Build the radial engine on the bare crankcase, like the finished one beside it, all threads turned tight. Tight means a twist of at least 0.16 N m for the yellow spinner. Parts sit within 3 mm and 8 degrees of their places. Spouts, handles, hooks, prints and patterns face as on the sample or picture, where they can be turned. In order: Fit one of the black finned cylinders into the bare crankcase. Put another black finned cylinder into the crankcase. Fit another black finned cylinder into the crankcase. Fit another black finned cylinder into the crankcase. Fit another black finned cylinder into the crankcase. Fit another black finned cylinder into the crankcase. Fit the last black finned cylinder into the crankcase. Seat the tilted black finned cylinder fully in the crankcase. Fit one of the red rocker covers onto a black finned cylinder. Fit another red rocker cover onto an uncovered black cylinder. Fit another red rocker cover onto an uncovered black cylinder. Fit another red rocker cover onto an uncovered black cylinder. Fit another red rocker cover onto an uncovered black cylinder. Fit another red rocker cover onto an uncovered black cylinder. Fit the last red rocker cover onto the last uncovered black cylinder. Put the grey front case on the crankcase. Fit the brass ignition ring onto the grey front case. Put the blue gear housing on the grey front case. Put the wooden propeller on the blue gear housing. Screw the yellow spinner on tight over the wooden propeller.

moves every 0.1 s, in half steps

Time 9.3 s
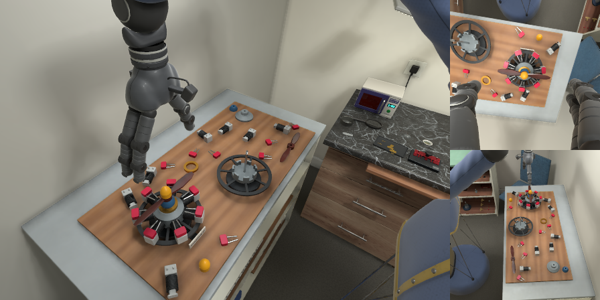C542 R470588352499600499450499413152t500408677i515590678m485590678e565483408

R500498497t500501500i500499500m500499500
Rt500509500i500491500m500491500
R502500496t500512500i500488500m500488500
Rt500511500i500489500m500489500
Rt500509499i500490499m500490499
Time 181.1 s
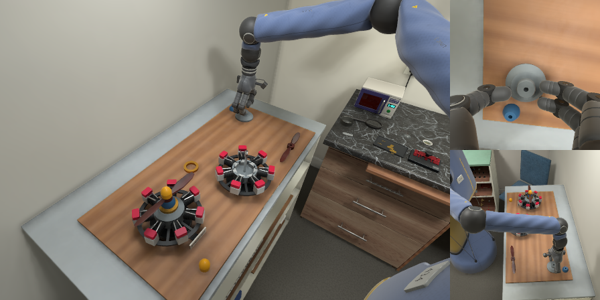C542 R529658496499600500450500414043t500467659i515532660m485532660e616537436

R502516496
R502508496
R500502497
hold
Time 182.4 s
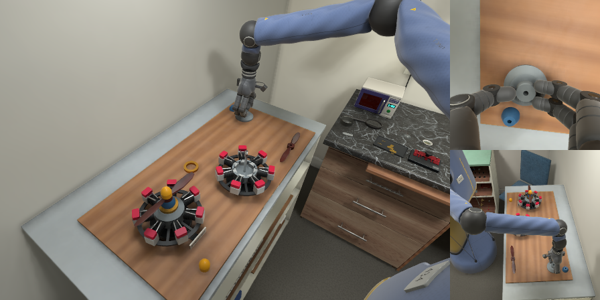C542 R529660496499600501450500414026t500474659i515523660m485522660e616539436

Rt500499500m500499500
Rt500501499i500500499m500499499
Rt500504497i500498498m500497498
hold
Rt500503499i500499499m500498499
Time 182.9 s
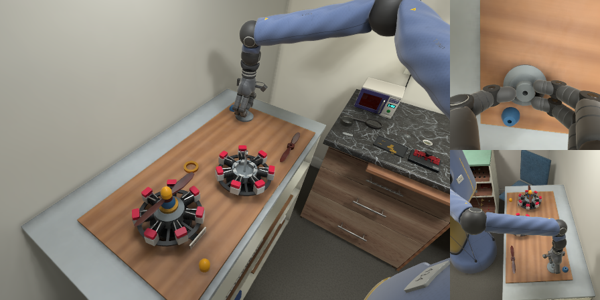C542 R530660496499600501450500414025t500474658i515522660m485522660e616539436

Rt500503499i500498499m500497499
hold
Rt500504499i500496499m500495498
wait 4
R500496497
hold
R499494496
hold
R500492497
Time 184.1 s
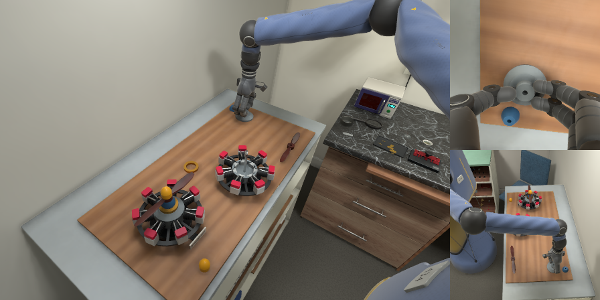C542 R529660496499600501450500414025t500475658i515522660m485521660e616539436

R500486497
R501480494
R498466481
R497454464
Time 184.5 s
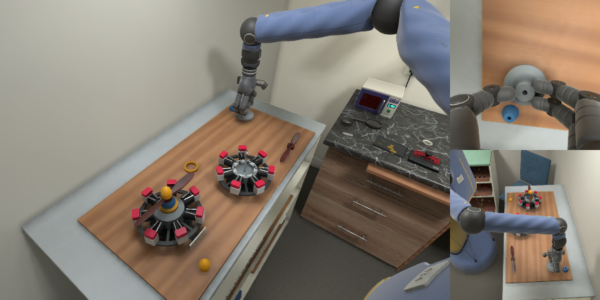C542 R529656494499600501449500414024t500475658i515522660m485521660e618537436

R495448435t500506498i500495498m500495498
R495450412e525472493
R494452401i500494498m500494498e525474493
R493456397e522478493
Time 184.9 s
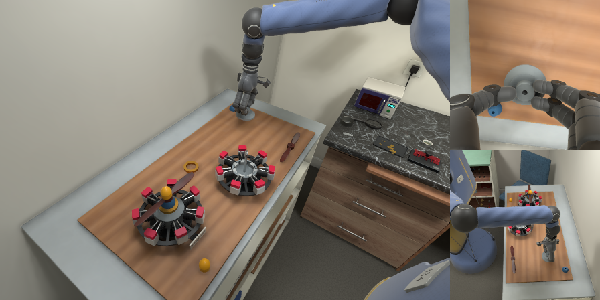C542 R528646478499600501449501414024t500475659i515522660m485521660e625530434

R493460397i500494497e518482494
R493458399e515482493
R494458398e512480493
R493458397
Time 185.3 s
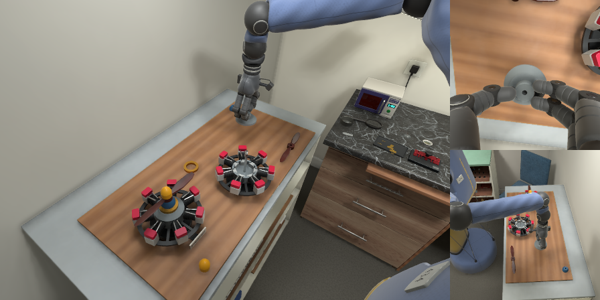C542 R527637456499600502450501414024t500474659i515521660m485521660e630524432

R493458397e504478492
R491458398e494454482
R493460397e492450481
R493458397e493466485
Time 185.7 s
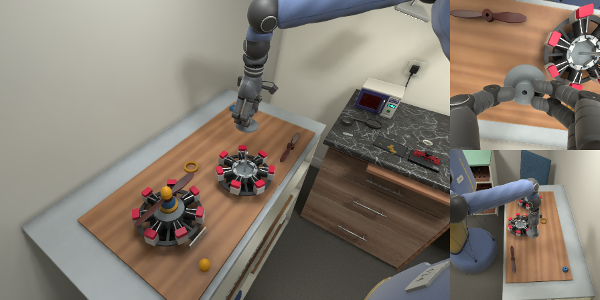C542 R525629434499600502450501414024t500474659i515521660m485521660e630515428

R493458397e491476489
R491460398e490478490
R492464395e484478489
R493474397e478464482
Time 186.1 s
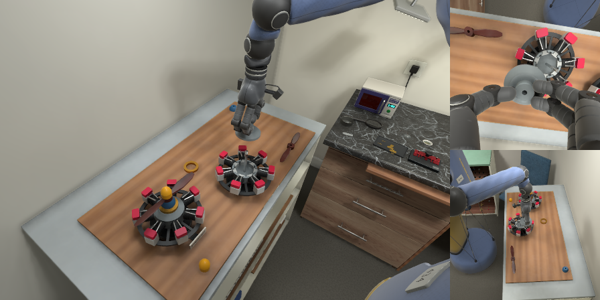C542 R524621412499600501450501414024t500474659i515521660m485521660e628509425

R493490409e476458478
R493508427e476478488
R495518458e484504502
R499522486e493516508
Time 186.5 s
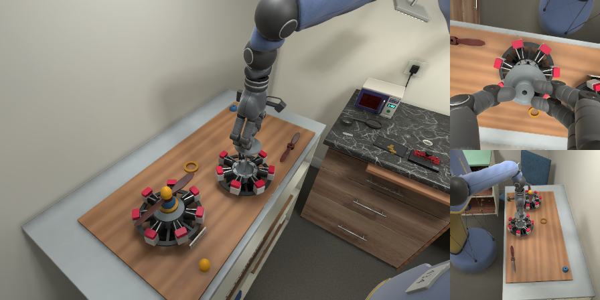C542 R522622397499600501450501414024t500474659i515521660m485521660e623503422

R500512497
R500502497
hold
hold
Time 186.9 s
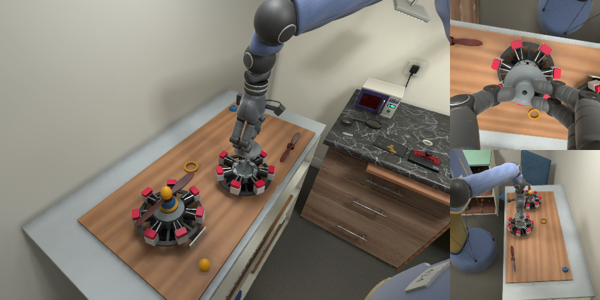C542 R522624398499600500450500414024t500474659i515521660m485521660e623504423

hold
R499498496502500499500
R498498494
R496498495504500499500
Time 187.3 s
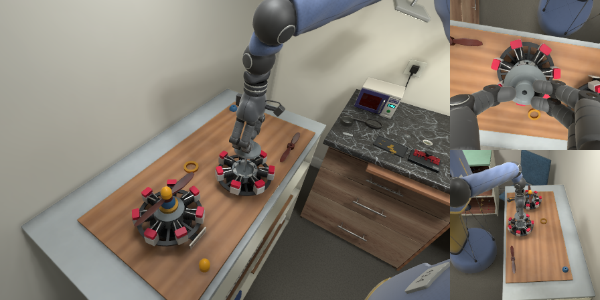C542 R522624397500600501450501414024t500474659i515521660m485521660e622504422

R496498495504500499500
R498502494
R499504496
R500506497
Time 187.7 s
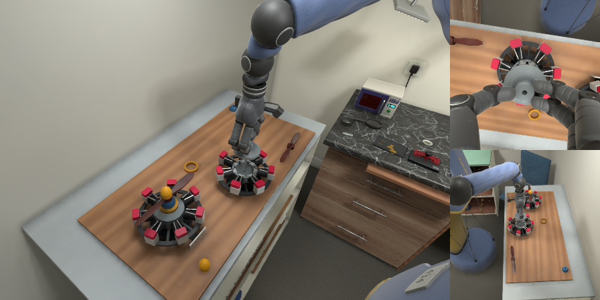C542 R522625397500600503450502414024t500474659i515521660m485521660e620504422

R500506497
hold
hold
hold
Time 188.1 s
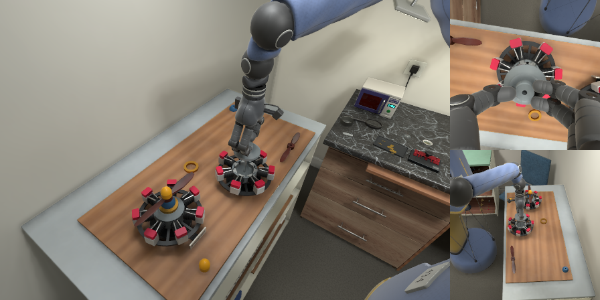C542 R522626397500600503450502414024t500474659i515521660m485521661e620504423

R500502497
R500506497
R500508497
R500508497
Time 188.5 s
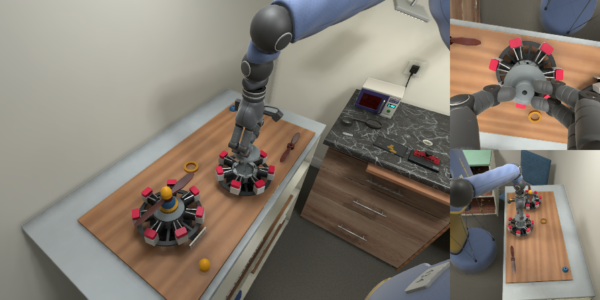C542 R522628397500600503450502414024t500474659i515521660m485521661e619505423

R500508497
R500506497
hold
hold
hold
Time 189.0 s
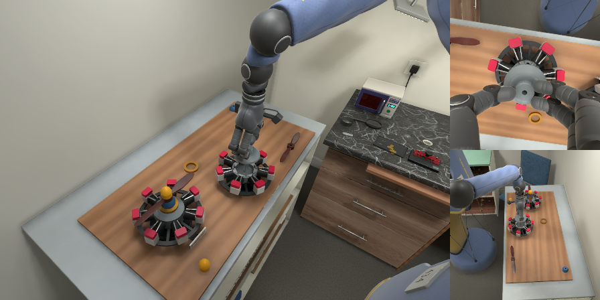C542 R522630397500600503450502414024t500474659i515521660m485521661e619506424

R499504496
R499514496
R500528497e491514507
R500540497
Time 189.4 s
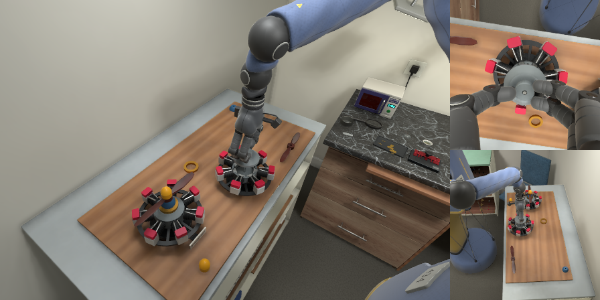C542 R522635397500600503450502414024t500474659i515521660m485521661e618508425

R498544497
R500544497
R500534497
R500522497
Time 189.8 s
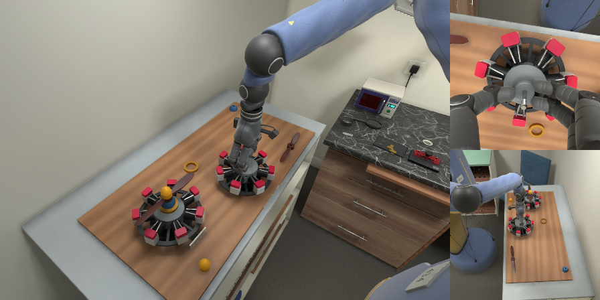C542 R522644397500600503449502414024t500474659i515521660m485521661e615513427

R499514496
R499508496
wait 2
R500500497t500504499i500497499m500498499
R500498497t500501500i500499500m500499500
R500496497t500498500i500502500m500502500
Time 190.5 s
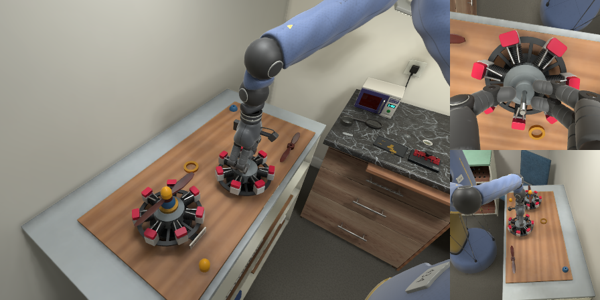C542 R522645397500600503449502414024t500474659i515521660m485521660e614515428

R500494497t500497500i500503500m500503500
R500488497t500495500i500505500m500505500e501492494
R497480500t500492500i500509500m500510500
R481472508t500489505i500515507m500516507
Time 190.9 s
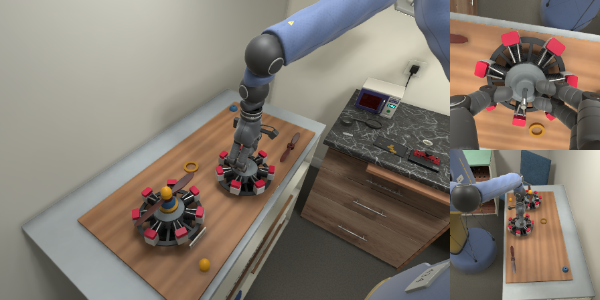C542 R521642397500600503450502414038t500468659i515528660m485528661e615513427

R462474520t500490507
R439488535i500509506
R423504545e443510499
R412512543500500500500e432514497
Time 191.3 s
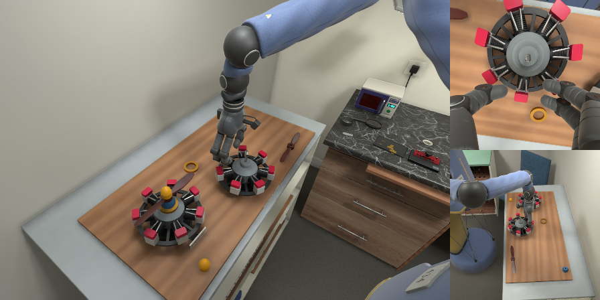C542 R507641406501600502450502414057t500459666i515539667m485539667e606513426

R407514534498500501500e425516495
R405514521
R403514509
R406526500500500503500
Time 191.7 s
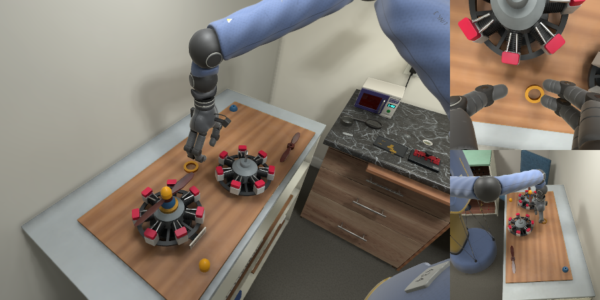C542 R486645411500600500450501414057t500459666i515539667m485539667e588516424

R416538497
R442550497e439538494
R466552496e460536498
R488540497e480530503
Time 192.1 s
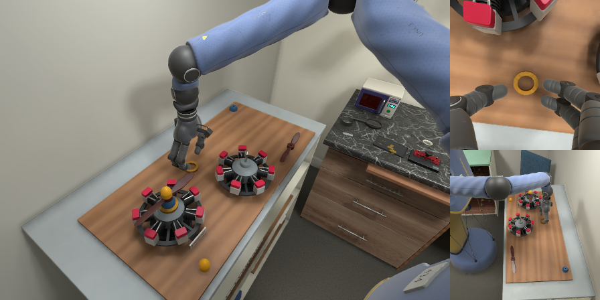C542 R475656411500600500449500414057t500459666i515539667m485539667e574523422

R499524496
R499510496
R499502496
hold
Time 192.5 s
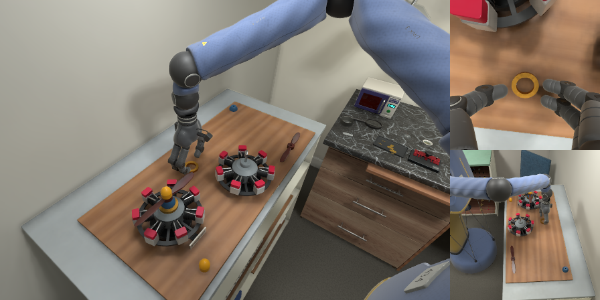C542 R475659410499600500450500414057t500459666i515539667m485539667e573525423

hold
R500504497
R500510497
R500518497
R500520497
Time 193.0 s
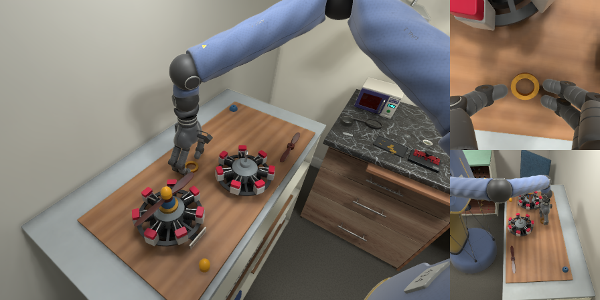C542 R475661410499600500449500414057t500459666i515539667m485539667e573527423

R500516497
R500508497
hold
hold
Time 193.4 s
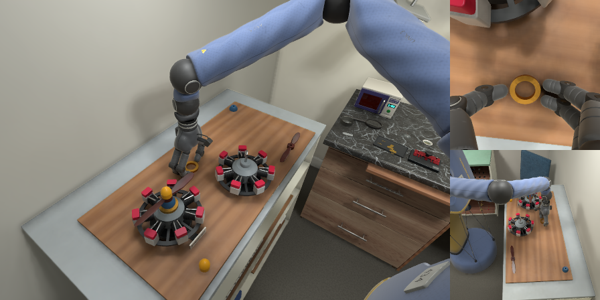C542 R475664410499600500449500414057t500459666i515539667m485539667e572529423

R500502497t500505495i500495493m500496493
R500506497498500501500t500506493
R500506497m500496494
R500502497t500501498i500496498m500496498
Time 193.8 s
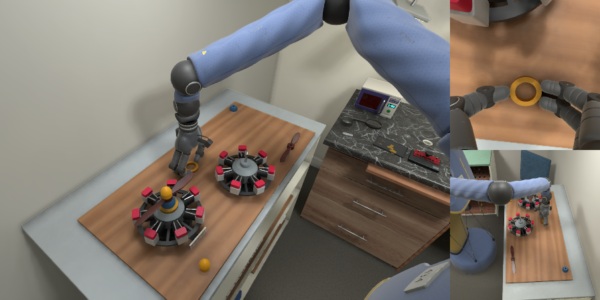C542 R475665410499600500450499414048t500464661i515534661m485535661e573530424

Rt500496504i500496499m500496499
Ri500499500m500496500
Rt500500502i500499499m500499499
R500498500t500503501i500498499m500499499
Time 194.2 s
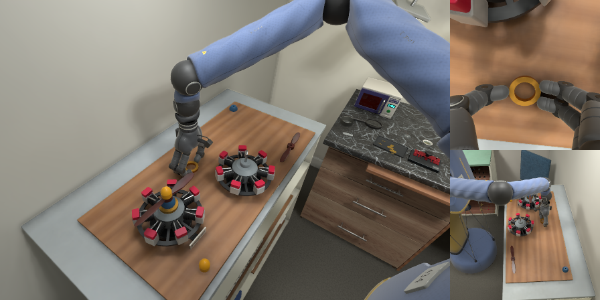C542 R475665410499600500450499414047t500462662i515532660m485531660e573530424

R500498500t500503500m500499499
R500496497t500504497i500497499m500497499
Ri500496499m500496499
R500494497t500504497
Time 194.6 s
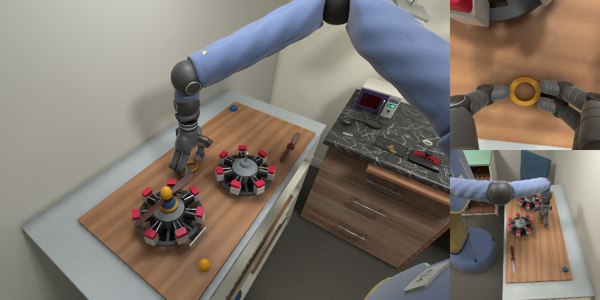C542 R475665410499600500449499414044t500464661i515531660m485531660e573530424

R500486497i500496499m500496499
R502474496t500504499i500495499m500496499
R511450494t500505498m500495499e514470495
R525430490
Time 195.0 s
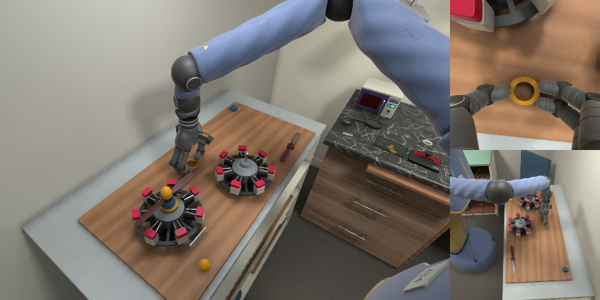C542 R476659410499600500450499414043t500465660i515530660m485530660e575526423

R550422483
R572424479t500505497i500495498
R583426476e578454503
R584428475
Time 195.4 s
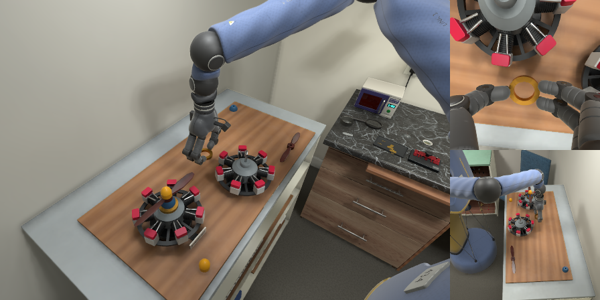C542 R490643406498600500450499414043t500464660i515530660m485530660e591515424

R585428472
R585430472
R586430474e583464493
R586440474499500496500
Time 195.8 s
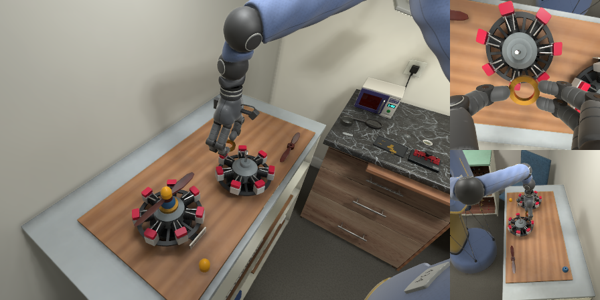C542 R509628401498600500450499414043t500464660i515530660m485530660e610507424

R579480474
R562528479
R535560490
R512570496e492538519
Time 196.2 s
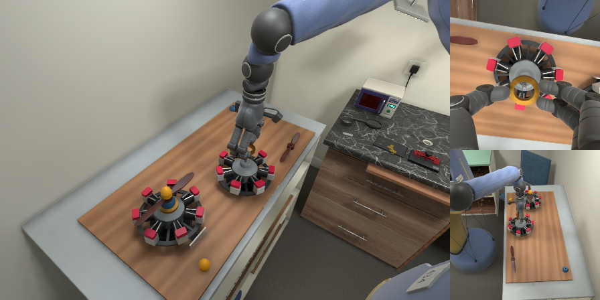C542 R522632397499600500450500414043t500464660i515530660m485530660e620509425

R500556497e485528514
R498530494
R501510494
Rt500505499m500495498
